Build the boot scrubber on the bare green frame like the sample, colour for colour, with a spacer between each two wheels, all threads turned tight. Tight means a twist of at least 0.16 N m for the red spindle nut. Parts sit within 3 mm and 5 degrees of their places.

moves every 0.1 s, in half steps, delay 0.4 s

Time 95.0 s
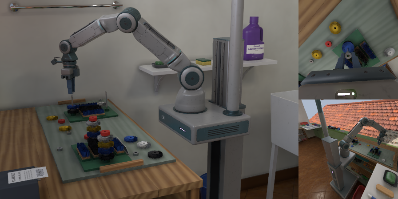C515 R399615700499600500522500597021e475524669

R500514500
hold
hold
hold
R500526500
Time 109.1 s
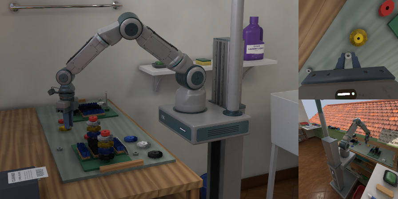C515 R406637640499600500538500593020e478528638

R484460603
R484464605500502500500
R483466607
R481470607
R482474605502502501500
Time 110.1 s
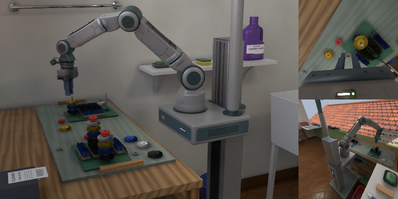C515 R398613688500600500540500591020e477523663

R498508501
hold
R500502500
hold
hold
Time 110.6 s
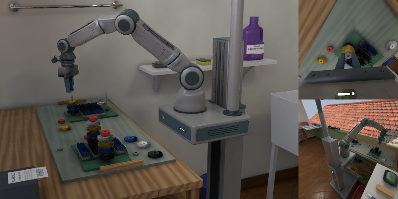C515 R396614702500600500541500591020e473526669

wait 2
R512502495
R521504491
R519506491
R510506494
R502510499
R502512501
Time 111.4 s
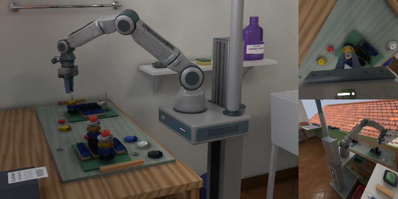C515 R397615702500600501541500591020e473526669

R502516501
R500520500
R500516500
R500506500
hold
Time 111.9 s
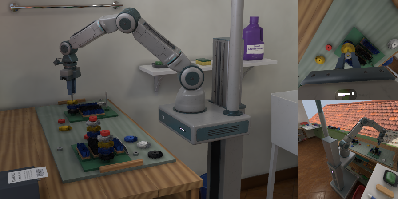C515 R399617700500600501541500591020e475524668

hold
hold
R500520500
R500538500500500500512
R500536500
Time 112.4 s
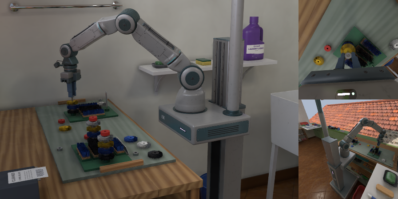C515 R399619700500600501541500591020e474525668

hold
hold
hold
hold
R503474497e508490492
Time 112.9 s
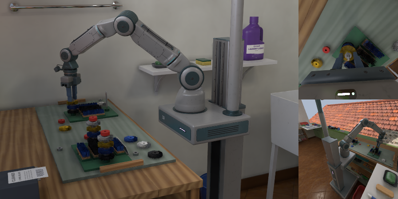C515 R399625700500600501541500591032e472527668

R511448491500500500504e522476487
R530436465499496502500e544454477
R555448442500492500516
R570466424500488500500
R575484417500486500514
R577498415498484499500
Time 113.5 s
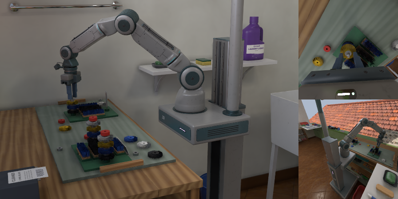C515 R400620700500600501541500591032e474525667

R576504417499484498510
R576508417501484498500
R575510417501484498500
R577512415500484500500
R576514417498484499500
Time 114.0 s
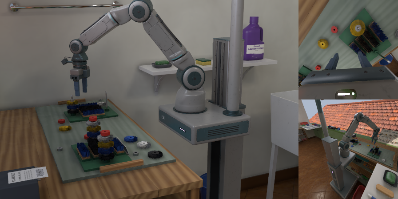C515 R416613681499600500531500595062e490511659

R576516417498482499500
R575516417500482500503
R575518415500482500500
R577518415501482498500
R576520417499482498500
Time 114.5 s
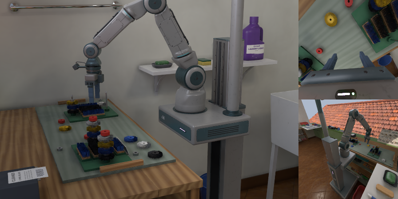C515 R435615660499600500518500598072e505503654

R575518417498482499500
R576520417498484499500
R576520417500484500500
R576522417500484500500
R575522417500484500500
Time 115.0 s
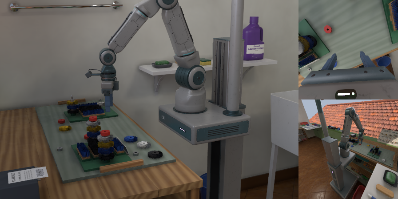C515 R454620639500600500502500600075e516500651

R576524417499484498500
R576526417499484498500
R574528419498486499500
R570528424500488500500
R558530439
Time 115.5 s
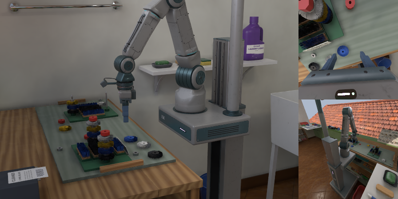C515 R473625619499600500488499599075e522499646

R539530457
R518522478498500499500
R505512491
R498504499
R498502501
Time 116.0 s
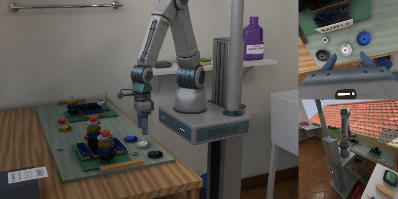C515 R490632600500600501477499597075e524501636

hold
hold
hold
R495522505
R489544509
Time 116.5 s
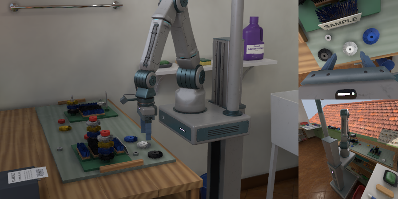C515 R492636597500600500477500597075e523503633

R489556509
R493548504
R499528502
R499510502
hold
R499500502500500500460
